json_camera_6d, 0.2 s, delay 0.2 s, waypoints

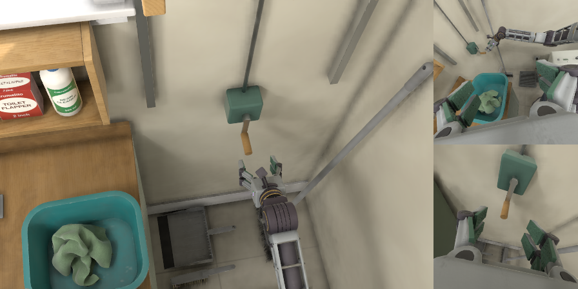R 115 64 1453, -18 -50 85, 98 -13 13, 79. L -327 335 944, 67 -12 74, 51 79 -33, 112. Camera 1428, 6 -43 -90
{"right": {"position": [0.115, 0.064, 1.453], "rotation": [-0.044, -0.854, -0.519, 0.984, -0.128, 0.127], "gripper": 0.079}, "left": {"position": [-0.327, 0.335, 0.944], "rotation": [0.545, -0.596, -0.590, 0.508, 0.795, -0.333], "gripper": 0.112}}

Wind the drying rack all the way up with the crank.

{"right": {"position": [0.116, 0.067, 1.451], "rotation": [-0.044, -0.857, -0.514, 0.983, -0.129, 0.129], "gripper": 0.079}, "left": {"position": [-0.327, 0.334, 0.945], "rotation": [0.545, -0.595, -0.590, 0.508, 0.795, -0.332], "gripper": 0.112}}
